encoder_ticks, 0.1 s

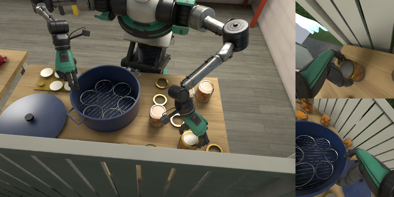R joints 111 70 -81 122 80 -65 27, 537 -185 178, 0 0 -100, 89 46 0, 79, tips 15 0 124, 24 94 126, 6 94 126, -10 40 66, -22 39 59. L joints 131 49 -122 90 69 -85 108, 635 354 104, 0 0 -100, -40 -92 0, 68, tips 16 -4 124, 23 -87 125, 6 -86 125, -10 -43 56, -22 -42 51. Torso joints 103. Base. Camera 1028 268 854, -57 -14 -81, -27 96 2
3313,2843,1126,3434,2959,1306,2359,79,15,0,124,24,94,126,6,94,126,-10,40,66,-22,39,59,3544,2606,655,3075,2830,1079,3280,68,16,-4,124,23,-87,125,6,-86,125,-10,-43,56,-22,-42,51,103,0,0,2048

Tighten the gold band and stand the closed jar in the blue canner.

3313,2842,1125,3433,2959,1305,2359,79,15,0,124,24,95,125,6,94,126,-10,40,66,-22,39,59,3570,2722,642,3167,2763,1262,3009,53,15,-17,125,23,-80,125,7,-80,124,-11,-43,56,-22,-42,51,102,0,0,2048
